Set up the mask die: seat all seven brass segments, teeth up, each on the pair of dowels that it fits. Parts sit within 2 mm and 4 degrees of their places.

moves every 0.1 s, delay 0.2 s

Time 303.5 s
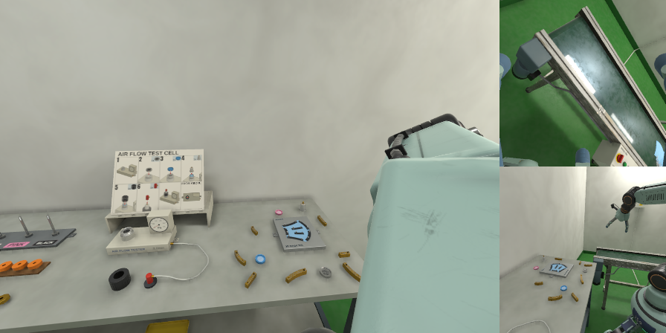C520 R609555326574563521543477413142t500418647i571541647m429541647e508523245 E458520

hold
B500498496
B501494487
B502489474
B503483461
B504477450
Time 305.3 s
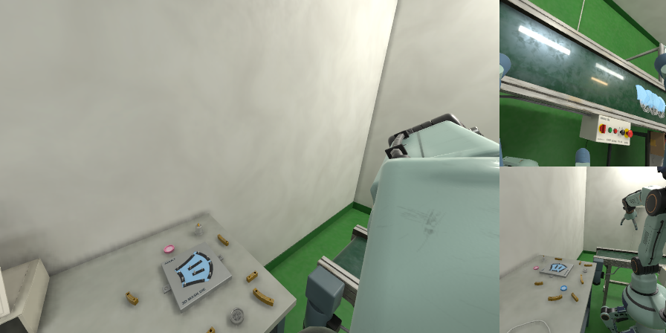C520 R609555326574564521544477413142t500418647i571541647m429541647e508523244 E458520

hold
hold
hold
hold
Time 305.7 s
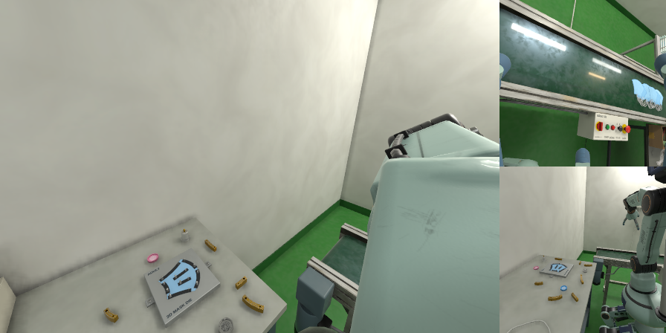C520 R609555326574564521544477413142t500418647i571541647m429541647e508523245 E458520

hold
R500499500t500508500i493496500m507496500
R500497500t500512500i490494500m510494500
Rt500511500i490495500m510495500
Rt500508499i491495499m509495499
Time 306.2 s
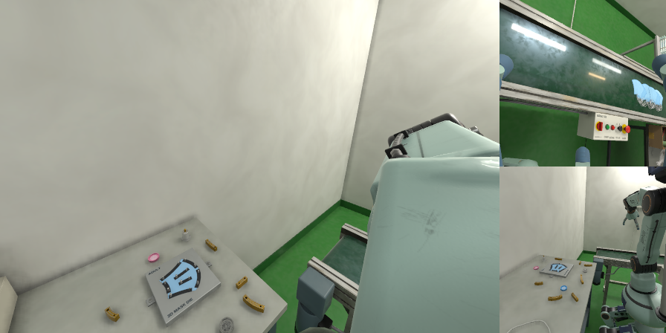C520 R609554326574563521544477413138t500423647i566538647m434538647e508523245 E458520

Rt500506500i491495500m509495500
Rt500505500i491494500m509494500
Rt500506500i490494500m510494500
R500501500t500507500i490494500m510494500
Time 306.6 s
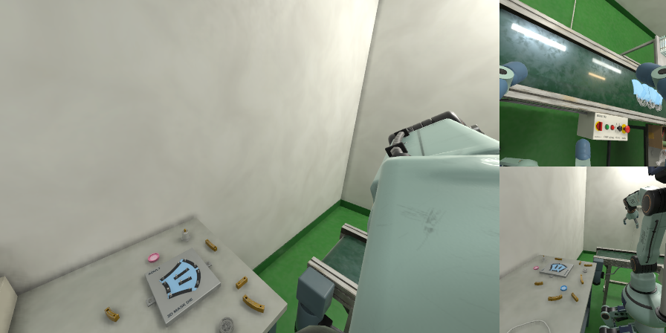C520 R609554326574563521544477413111t500434647i554532647m446532647e508523245 E458520

R499505500501501502500t500508500i490494500m510494500
R497511501503501505500t500508500i490494500m510494500
R496517502505502508500t500508500i490494500m510494500
R495521502507504510500t500508500i489494500m511494500
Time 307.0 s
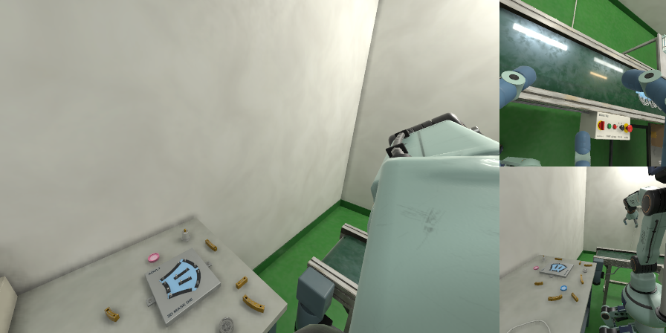C520 R609556326573565521543479412087t500443647i542524647m458524647e509523245 E458520

R494526502509505512500t500508500i489494500m511494500
R492530503511505514500t500511500i490495500m510495500
R490532504513507517500t500512500i495497500m505497500
R489533505515509519500t500512500i497498500m503498500
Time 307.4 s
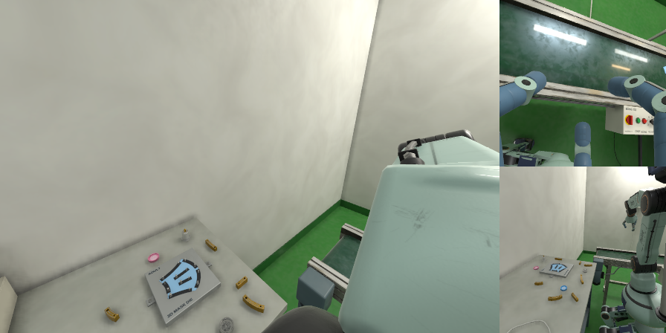C520 R606566327564573525540497408061t500453647i530517647m470517647e508523247 E458520

R487541504509505519500t500509500
R483553501500495519500t500506499i490494497m510494497
R480557499494486517500t500504500i499500500m501500500
R485540493482472506500t500506498i494496497m506496497
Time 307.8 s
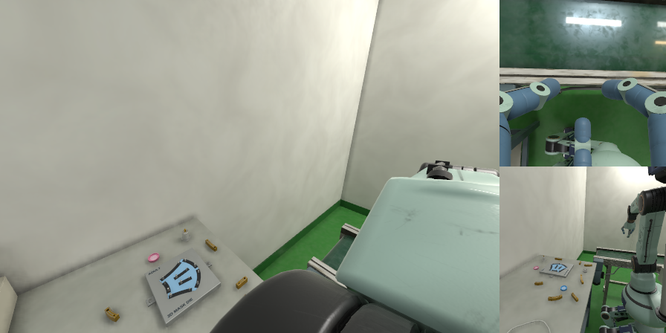C520 R600584329544584533530521407045t500467647i525515647m475515647e508523250 E458520

R497516485468456492500t500502500i504502501m496502501
R508499480459447484500
R516489480455444482500
R521481484454447484500
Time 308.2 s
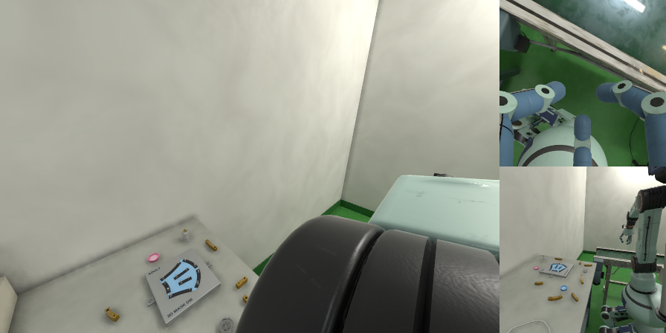C520 R596598324530594517571490431037t500472646i522512646m478512646e513521256 E458520

R508483506468463489500
R478497540493490498500
R452510559511510505500
R439515561516516509500
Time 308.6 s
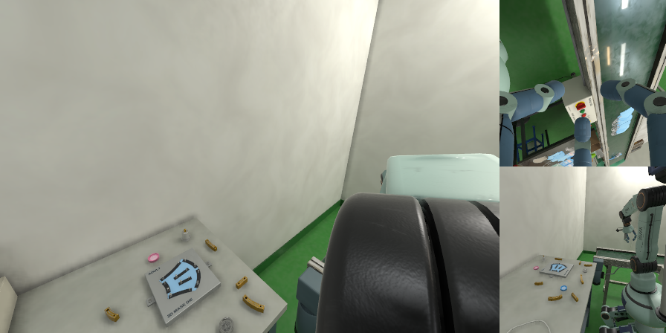C520 R599592323545589492589454500041t500471646i525514647m475514647e520519259 E458520

R431516555515517511500
R428515546513517512500
R425514538510517512500
R424513530508517512500
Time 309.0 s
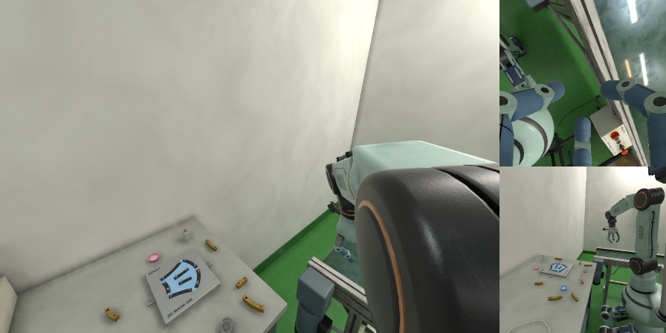C520 R568600350531595502590471468041t500471646i525514647m475514647e528518267 E458520

R426512522506516512500
R428510516504515512500
R433508510502514511500
R438507504501513510500
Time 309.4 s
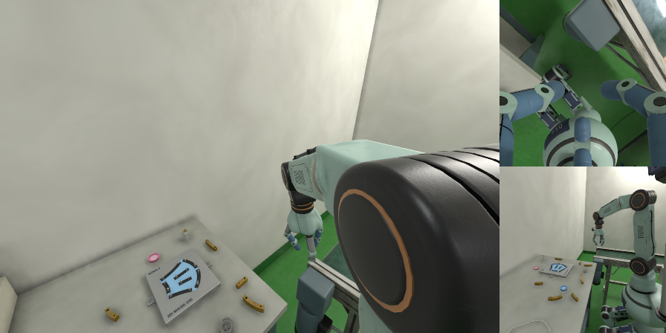C520 R539604360518598504584486448041t500471646i525514647m475514647e529518273 E458520

R443506500500512509500
R452505498499510508500
R459504497499509507500
R468502496499507505500
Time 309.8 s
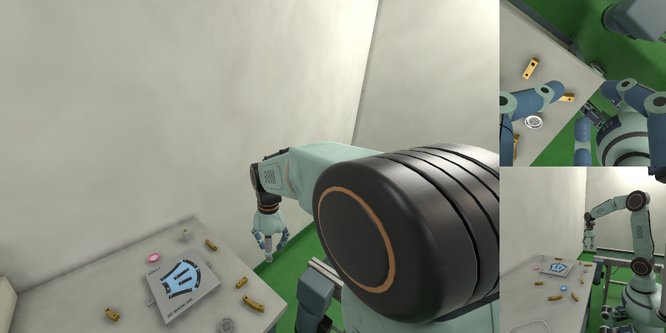C520 R513607361507600502575496434041t500471646i525514647m475514647e528520279 E458520

R477501496499505503500
R485501497499503503500
R494501499500502502500
hold
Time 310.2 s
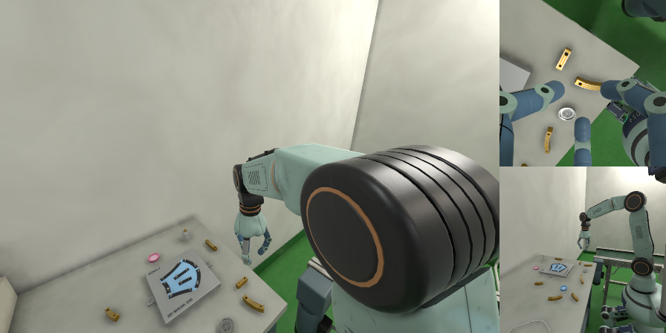C520 R500608360501600500569499427041t500471646i525514647m475514647e526521281 E458520

R500500500500500500500
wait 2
R500504500
R500511500
R500520500
